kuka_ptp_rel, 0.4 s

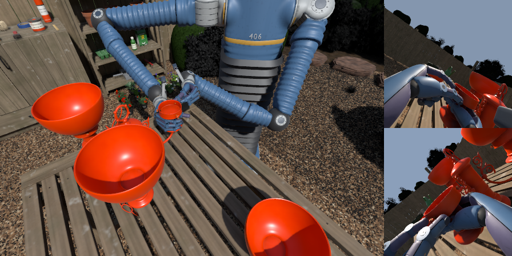R joints 92 81 -124 130 113 37 47, 585 -281 156, 41 91 0, 91 -41 1, 23, tips 18 9 146, 22 51 141, 6 43 138, -10 54 136. L joints 44 -7 -85 106 -65 -111 139, 521 -304 191, 93 -36 -4, -36 -89 -29, 9, tips 23 -23 145, 23 -62 143, 5 -31 67, -8 -29 61. Torso joints 322. Camera 1111 -133 651, -70 -14 -70, -17 99 -3

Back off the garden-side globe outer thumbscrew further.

R: PTP_REL {A1 -0.02, A2 0.01, A3 -0.01, A4 -0.04, A5 -0.09, A6 0.00, A7 0.10}
R: GRIP(7.7)
L: PTP_REL {A1 5.19, A2 6.04, A3 -5.18, A4 3.21, A5 -5.58, A6 13.05, A7 -34.23}
L: GRIP(8.4)
L: SET_index({index_x -0.9, index_y 0.7, index_z -1.3})
